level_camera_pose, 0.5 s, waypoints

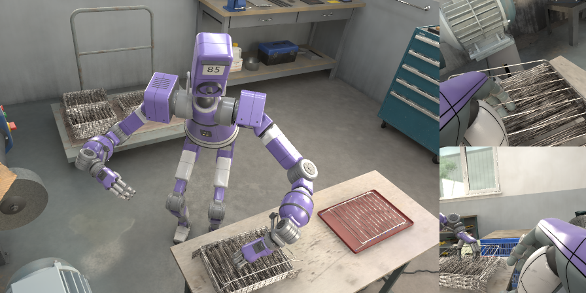R -253 983 969, 79 61 -6, 29 -46 -84, 36, tips 15 21 124, 21 72 126, 4 72 125, -12 73 122. L 205 1112 786, -11 97 23, 90 0 43, 61, tips 15 -9 124, 21 -89 124, 4 -81 124, -12 -83 121. Base. Camera 1738, 6 60 80, 100 -10 0
R437746492579561494529454416036t500500500i500500500m500500500r500500500 L551778447489597523590500543061t500500500i500500500m500500500r500500500 B500500500

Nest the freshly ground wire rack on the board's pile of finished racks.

R437746492579561494529454416037r500501500 L552778445489597523590500543072t500507501i500496502m500490502r500492501
